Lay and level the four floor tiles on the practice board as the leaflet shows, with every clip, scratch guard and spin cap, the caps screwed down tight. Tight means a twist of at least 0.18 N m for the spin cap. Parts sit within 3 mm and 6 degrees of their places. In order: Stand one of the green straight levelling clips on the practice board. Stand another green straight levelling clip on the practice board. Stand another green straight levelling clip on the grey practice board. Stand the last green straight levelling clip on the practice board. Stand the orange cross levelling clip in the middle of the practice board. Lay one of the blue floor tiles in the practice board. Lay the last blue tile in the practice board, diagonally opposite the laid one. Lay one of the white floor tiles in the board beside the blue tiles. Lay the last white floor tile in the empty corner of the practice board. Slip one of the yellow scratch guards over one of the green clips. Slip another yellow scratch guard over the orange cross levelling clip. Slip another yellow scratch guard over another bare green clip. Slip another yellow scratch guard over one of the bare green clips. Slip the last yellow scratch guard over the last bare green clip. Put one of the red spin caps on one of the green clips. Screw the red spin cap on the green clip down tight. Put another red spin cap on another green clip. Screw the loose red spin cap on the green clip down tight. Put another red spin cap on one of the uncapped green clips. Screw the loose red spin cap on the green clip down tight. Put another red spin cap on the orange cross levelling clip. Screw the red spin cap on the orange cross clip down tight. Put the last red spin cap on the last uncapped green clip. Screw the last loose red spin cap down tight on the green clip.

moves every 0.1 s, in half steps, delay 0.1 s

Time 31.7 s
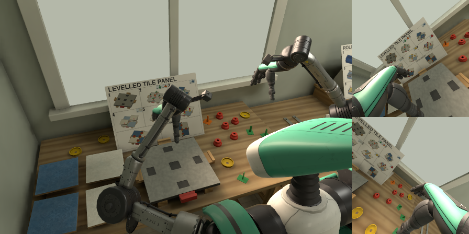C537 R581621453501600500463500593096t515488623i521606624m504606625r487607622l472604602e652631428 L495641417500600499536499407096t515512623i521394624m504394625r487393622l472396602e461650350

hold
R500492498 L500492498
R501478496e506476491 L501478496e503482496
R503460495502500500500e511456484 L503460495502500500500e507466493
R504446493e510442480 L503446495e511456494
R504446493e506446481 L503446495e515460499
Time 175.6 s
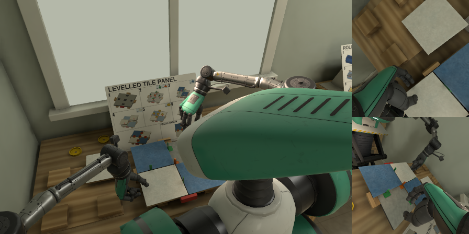C537 R516661448500600500432500427026t515526624i524568625m506568625r490540566l478539560e600608423 L469680387568570523568429517030t515475624i524431625m506431626r490459566l478461559e418616304

L502436500
L502462500
L500486500
hold
hold
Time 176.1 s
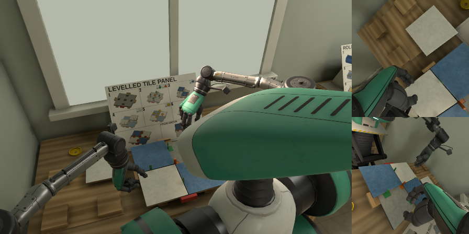C537 R516661448500600500432500427026t515526624i524568625m506568625r490540566l478539560e600608423 L469672387568570523568429517030t515475624i524431625m506431626r490459566l479461560e418614304

hold
hold
L502498500
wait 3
L498496502498500508500
L493490503495500517500
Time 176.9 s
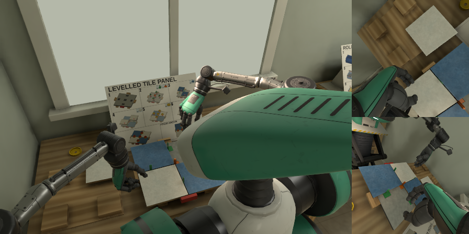C537 R516661448500600500432500427026t515526624i524568625m506568625r490540566l478539560e600608423 L469671387566571523569430517030t515475624i524431625m506431626r490459566l479461560e418613304

L489486502493500525500e510472533
L487482502490500531500
L485480503489500533500
L485480503489500535500
L485482503489500535500
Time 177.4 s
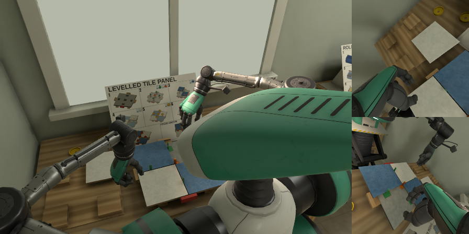C537 R516661448500600500432500427026t515526624i524568625m506568625r490540566l478539560e600607423 L464668388545588515585453522030t515475624i524431625m506431626r490459566l479461560e421606314

L487482504489500535500
L487482504487500534500
L487482504487498534500e524470544
L487484504489500535500e531460541
L487484504489500533500e535452538
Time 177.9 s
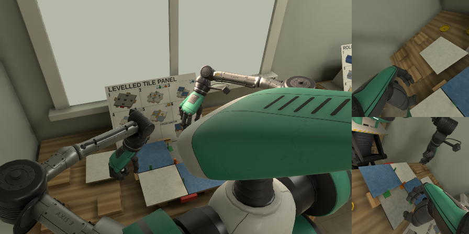C537 R516661448500600500432500427026t515526624i524568625m506568625r490540566l478539560e599607423 L459664388516599505595483525030t515475624i524431625m506431626r490459566l479461560e427598325

L489486502491500527500e535450529
L491490502494500521500e530460522
L496494501498500512500e522474514
hold
hold
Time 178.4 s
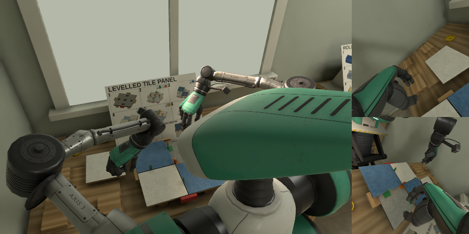C537 R516661448500600500432500427026t515526624i524568625m506568625r490540566l478539560e600608423 L457662389500600500597500526030t515475624i524431625m506431626r490459566l479461560e433590330

L498500498500500500500
B500500499
B501498492
B502493479
B504488464
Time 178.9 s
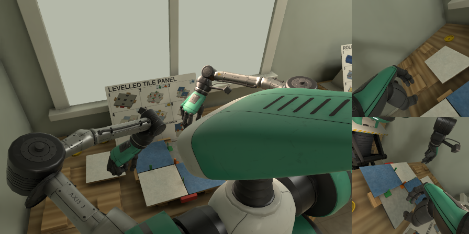C537 R520661449501600500430501429026t515526624i524568625m506568625r490540566l478539560e603608422 L459662391501600501597499523030t515475624i524431625m506431626r490459566l479461560e435590334

B505485451
B506482440
B507479432
B507477427
L502498500 B507477425
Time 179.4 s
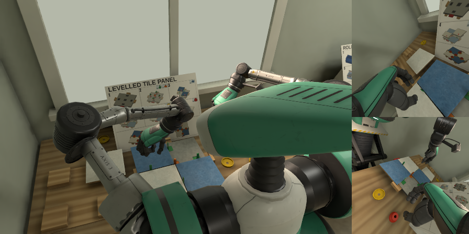C537 R558661459500600500416500446026t515526624i524568625m506568625r490540566l478539560e633608414 L486662416500600500600500501030t515475624i524431625m506431626r490459566l479461560e449590365

B507477427
B507479433
B506482443
L496500497500500500500 B505486454
B503490468
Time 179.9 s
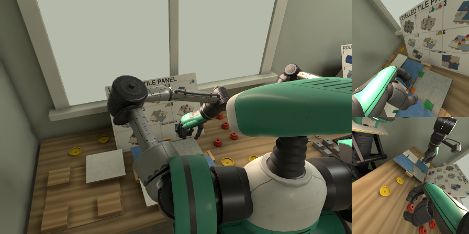C537 R598662459500600500406500467026t515526624i524568625m506568625r490540566l478539560e660608399 L518662434500600500598500479030t515475624i524431625m506431626r490459566l479461560e470590392

B502495484
hold
hold
hold
hold
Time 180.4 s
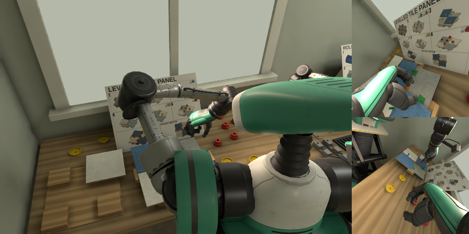C537 R602661459500600500405500469026t515526624i524568625m506568625r490540566l478539560e664608397 L521662436500600500597500476030t515475624i524431625m506431626r490459566l479461560e473590395

hold
L474502497498504498500t500504500i500496500m500496500
L442504495497510493500t500505500i500495500m500495500
L410506492498516489500
L391506493496518487500e396520420
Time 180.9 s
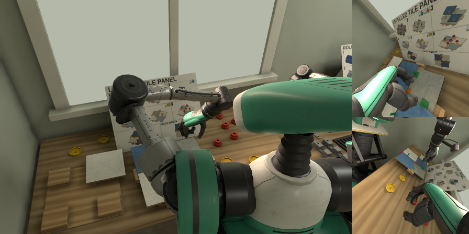C537 R603661459500600500405500469026t515526624i524568625m506568625r490540566l478539560e664608397 L512662435504600499595495470038t514480624i524426625m506426626r490459566l479461560e462592389

L384508491494518489500e400526409
L385506491494520489500e408536400
L388508490496520489500e417546394
L386508489494520489500e433550395
L384508491494520491500
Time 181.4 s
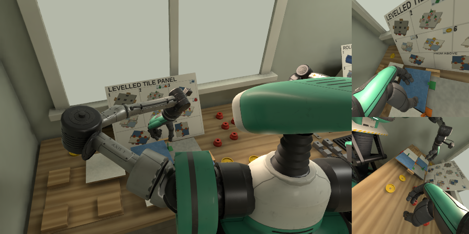C537 R603661459500600500405500469026t515526624i524568625m506568625r490540566l478539560e664607397 L482665432516598492587482454039t514480624i524426625m506426626r490459566l479461560e438602362

L383508493494520491500
L385510491492518490500
L387508492492520490500
L387510492492520490500
L385510491492520490500
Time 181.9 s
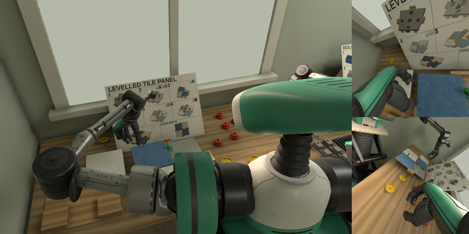C537 R603661459500600500405500469026t515526624i524568625m506568625r490540566l478539560e664608397 L452667430524595482575470441039t514480624i524426625m506426626r490459566l479461560e432615342

L387510496490524490500
L392512501486526489500
L406512510484530489500
L425514516484532487500
L451516523484532489500
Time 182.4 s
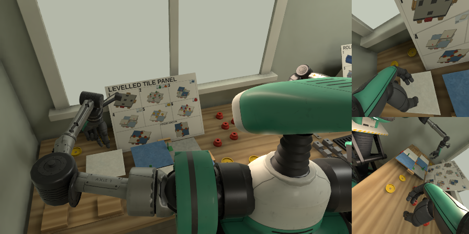C537 R603661458500600500405500469026t515526624i524568625m506568625r490540566l478539560e664607397 L426670430528589464554454430039t514480624i524426625m506426626r490459566l479461560e432614345

L470516529482532490500
L484514531482532490500
L491514533481530492500
L496512528485526495500
L498510522489520496500
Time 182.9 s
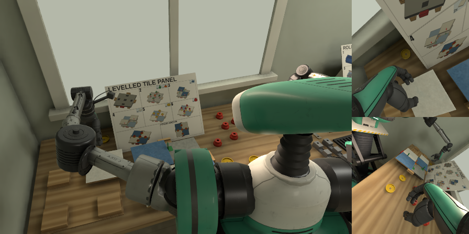C537 R603661459500600500405500469026t515526624i524568625m506568625r490540566l478539560e664607397 L421674437523579443529438427039t514480624i524426625m506426626r490459566l479461560e439610367

L498506510495512497500
L500502502498504500500
hold
hold
L502522500500504500500e503498505
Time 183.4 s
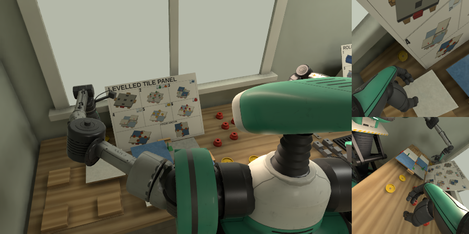C537 R603661458500600500405500469026t515526624i524568625m506568625r490540566l478539560e663607397 L421675438521577439525436427039t514480624i524426625m506426626r490459566l479461560e441610371

L505544503500506500500
L509554504500508502500
L510554502500506502500
L506546501500504500500
L500538498
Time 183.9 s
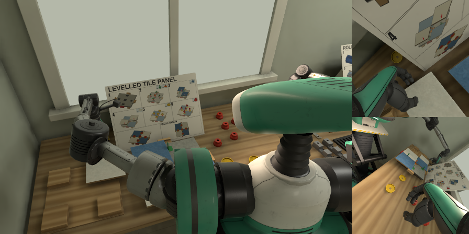C537 R603661459500600500405500469026t515526624i524568625m506568625r490540566l478539560e663607397 L423687439517576438521435427039t514480624i524426625m506426626r490459566l479461560e442614373

L501524494
L504510491502500500500
L504502489
L503500486
hold
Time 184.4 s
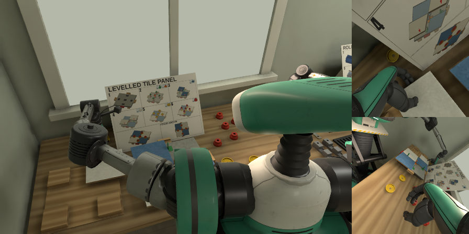C537 R603661459500600500405500469026t515526624i524568625m506568625r490540566l478539560e663607397 L423691437517577438521436426039t514480624i524426625m506426626r490459566l479461560e441615371

hold
hold
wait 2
Lt501494500i500505500m500506500
hold
Li500505500m500506500
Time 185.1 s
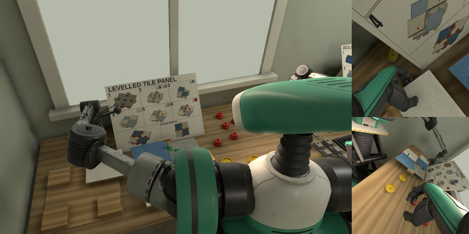C537 R603661459500600500405500469026t515526624i524568625m506568625r490540566l478539560e663607397 L423691436517577438521436426032t515476624i524429625m506430626r490459566l479461560e440615370

Lt500496500i500501500m500506500
Lt500496500i500499500m500500499
Li500499500
Lt500496500m500499499
Lt500496500
L500498500
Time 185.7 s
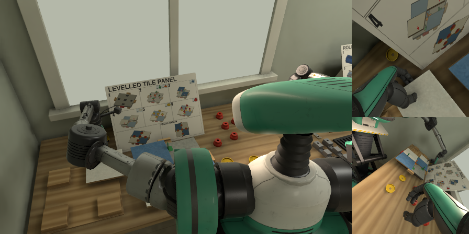C537 R603661459500600500405500469026t515526624i524568625m506568625r490540566l478539560e663607397 L423691436517577438521436426025t515469624i524429626m506430625r490459566l479461560e440615370

Lt500497500
Lt499497500
Lt499497500
Lt500497500
Lt500497500
Lt500496500
Lt500500499i500501500
Lt501490496i499507499m500506498r500500499l500500499
Lt503479491i499513497m500512496r500500497l501500497
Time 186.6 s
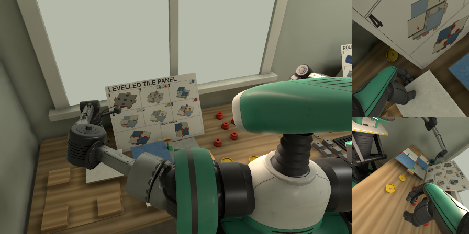C537 R603661459500600500405500469026t515526624i524568625m506568625r490540566l478539560e663607397 L423691436517577438521436426019t515464624i524429626m506430625r490459566l479461560e440615370

Lt504472487i498517495m499516494
Lm499515494r500500497l501500497
Lr500500497l501500497
hold
Lr500500497l500500498
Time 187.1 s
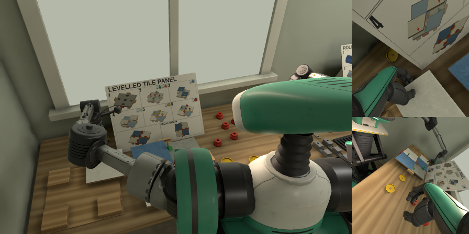C537 R603661459500600500405500469026t515526624i524568625m506568625r490540566l478539560e663607397 L423690436517576438521435427012t515460623i523433625m506433625r490460562l479461555e441615371

Lr500500497l500500498
hold
Lr500499497l500499498
hold
hold
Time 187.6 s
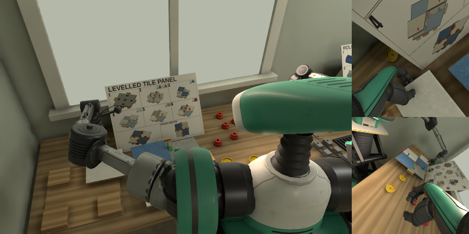C537 R603661459500600500405500469026t515526624i524568625m506568625r490540566l478539560e663607397 L423690436517576437521435427012t515460623i523433625m506433625r490459557l479460552e441615371

L500494498
L500484498t503474488r499499499l500499499
L501472496
L502460492
L502454488i499515496m500515494r500498499l500499500
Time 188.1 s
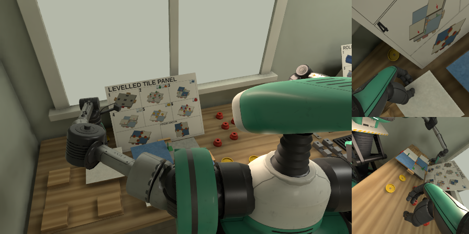C537 R603661459500600500405500469026t515526624i524568625m506568625r490540566l478539560e663607397 L424685435517576438521435427007t515456622i523434624m506434624r490458556l478459551e440613368

L503450484
L506448479502500500500
L507450473506500501500
L509452467512500502500
L509454463515500505500t503476488m499513494
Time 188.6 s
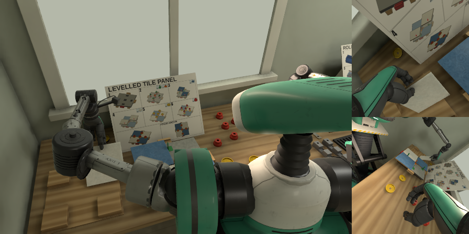C537 R603661459500600500405500469026t515526624i524568625m506568625r490540566l478539560e663607397 L425673429516580442522439423004t515456622i524438624m507438624r490457556l478458551e435611356

L511458457519500506500
L513464456521500506500
L513468456523500507500
L512472460524500505500
L508474469518500504500e503536445
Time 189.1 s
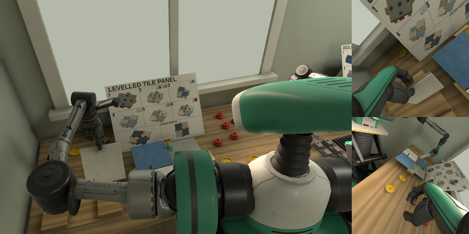C537 R603661459500600500405500469026t515526624i524568625m506568625r490540566l478539560e663607397 L428665419511591459525458413003t515457623i524438624m507438623r490457556l478458551e432619334

L505472487
L502464500t503474487m499511496
L501450506
L499436506
L499424506
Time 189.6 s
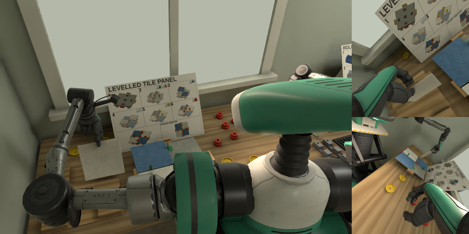C537 R603661459500600500405500469026t515526624i524568625m506568625r490540566l478539560e664608397 L428655418510592462525461411003t515457623i524438624m506438623r490457556l478458551e432620333

L499424506500500500500
L499428506
L501446506
L501472504
L500492500
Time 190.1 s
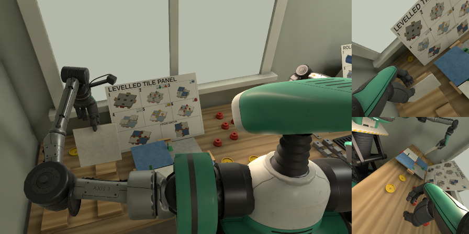C537 R603661459500600500405500469026t515526624i524568625m506568625r490540566l478539560e664608397 L428640420510592463525461411003t515457623i524438624m506438623r490457556l478458551e432615338

hold
hold
L518496504498508500500
L537496509498518500500
L554496515500528498500
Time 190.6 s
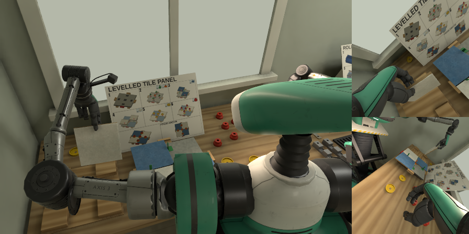C537 R602661459500600500405500469026t515526624i524568625m506568625r490540566l478539560e664608397 L431640421508592461520461410003t515457623i524438624m506438623r490457556l478458551e432615339

L564498519500534498500
L569496520500536498500
L571496520500536498500e506480522
L571496520500538498500e506476524
L572496518498538498500e507474526
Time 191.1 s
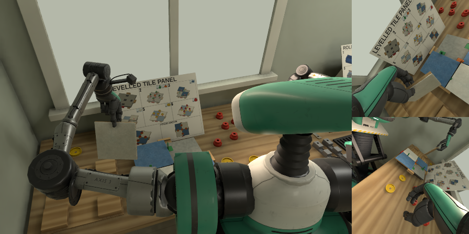C537 R602661459500600500405500469026t515526624i524568625m506568625r490540566l478539560e663607397 L448640426497592461489461409003t515457623i524438624m506438623r490457556l478458551e432610344

L572498518498536498500e506480530
L572496518500536498500e509478535
L571496520500538498500e511476537
L572496518498538498500e513474537
L572496518498536498500e515478540
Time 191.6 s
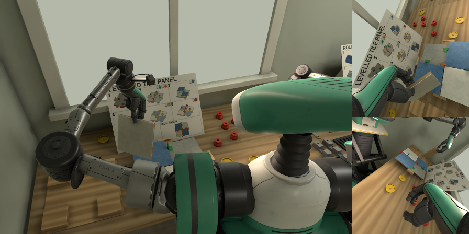C537 R603661459500600500405500469026t515526624i524568625m506568625r490540566l478539560e664607397 L467640431485592464458461418003t515457623i524438624m506438623r490457556l478458551e435604353

L570498518498536498500e517474538
L570498518498536498500
L570496518498536498500
L572496518498536498500
L572496518498538498500
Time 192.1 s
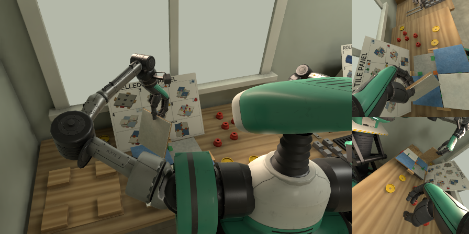C537 R603661459500600500405500469026t515526624i524568625m506568625r490540566l478539560e664607397 L485640436475592469433461437003t515457623i524438624m506438623r490457556l478458551e441598365

L570496518498538498500
L570498518500536498500
L570498516500536500500e536484546
L568498516498536500500e542480547
L558506514496532499500
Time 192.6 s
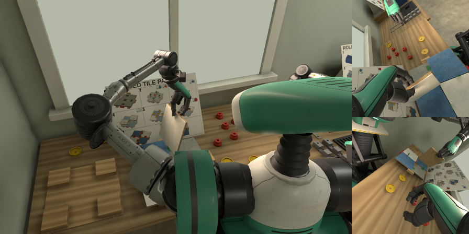C537 R603661459500600500405500469026t515526624i524568625m506568625r490540566l478539560e663607397 L502640442467592478415461464003t515457623i524438624m506438623r490457556l478458551e450594378

L545518511496524497500
L523532509496514497500
L503538505494504499500
L496526501496500499500
hold
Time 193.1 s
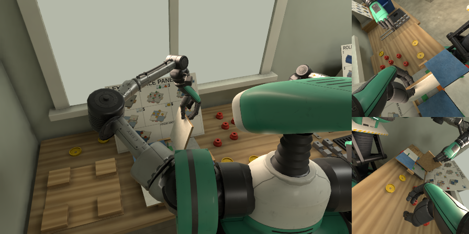C537 R602661459500600500405500469026t515526624i524568625m506568625r490540566l478539560e663608397 L508648444466591478411461475003t515457623i524438624m506438623r490457556l478458551e454597384

hold
L502496498
hold
hold
L493502496500498502500
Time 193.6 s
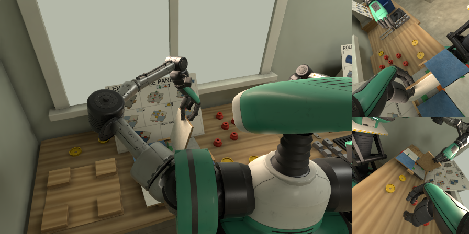C537 R603661459500600500405500469026t515526624i524568625m506568625r490540566l478539560e664607397 L508648444466592478411462475003t515457623i524438624m506438623r490457556l478458551e454597384

L485506495500494502500
L479510494500494502500
L479510494500494502500
L485510495
L493510496t503474486m499510497
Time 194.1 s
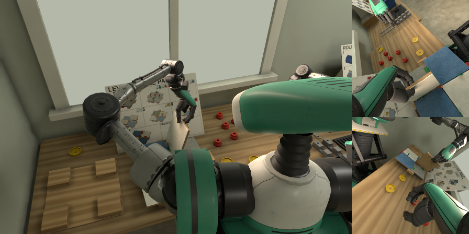C537 R603661459500600500405500469026t515526624i524568625m506568625r490540566l478539560e663607397 L503651443466591476413460471003t515457623i524438624m506439623r490457556l478458551e451599381

L496506497
L498502500
L497498504
L497498505
L497498505
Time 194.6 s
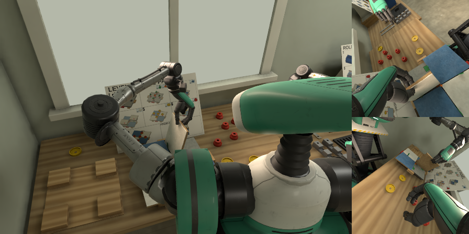C537 R603661459500600500405500469026t515526624i524568625m506568625r490540566l478539560e664607397 L502653443466591477413460471004t515457623i524438624m506438624r490457556l478458551e450599381

L495500503502500502500
L496500497505500503500
L498502491507500504500e491494486
L496504489505500503500e489494484
L494504489505500503500
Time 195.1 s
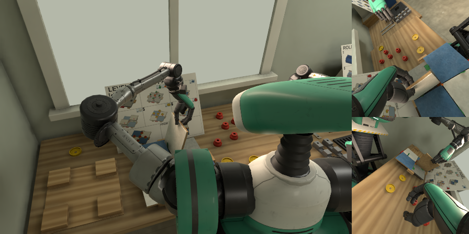C537 R603661459500600500405500469026t515526624i524568625m506568625r490540566l478539560e663607397 L502653442465592481414460469003t515457623i524438624m506439624r490457556l478458551e449599379

L496506489505500503500
L498508491
hold
hold
L504508501499498506500t502475487i499509497m500508497
